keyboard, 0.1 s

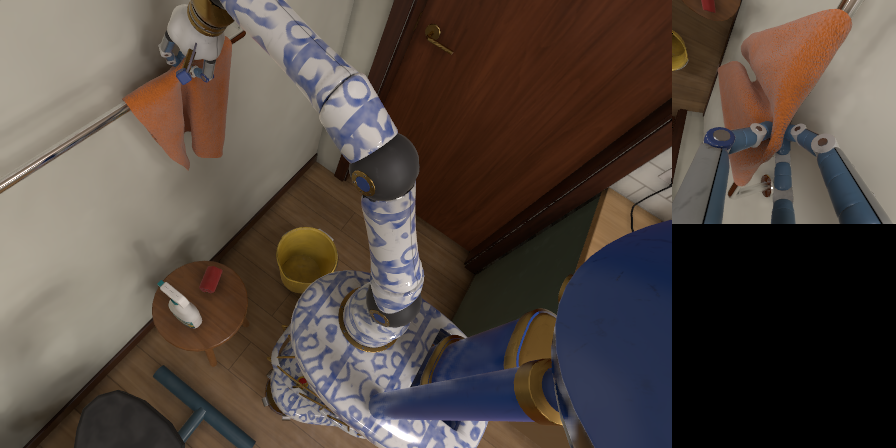R -192 526 597, -44 85 30, -70 -53 48, 3, tips 0 -19 145, 5 1 147, -5 1 147. Camera 1810, 18 87 46, 98 -20 0

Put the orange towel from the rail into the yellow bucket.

> d4 r7 s2 z3
